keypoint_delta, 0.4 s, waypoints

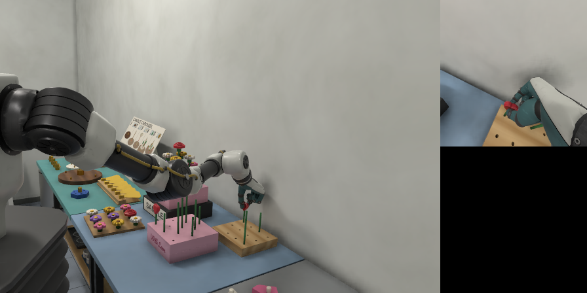R 116 489 1243, -15 97 21, 83 0 56, 1, tips 15 36 124, 16 59 125, 7 44 72, -10 40 64, -21 39 58. Base. Camera 587, 1 22 98, 100 -5 0

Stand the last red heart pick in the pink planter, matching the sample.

R499461499505500503498500498t501506498i501494498m500500497r500500497l500500497 B500500500
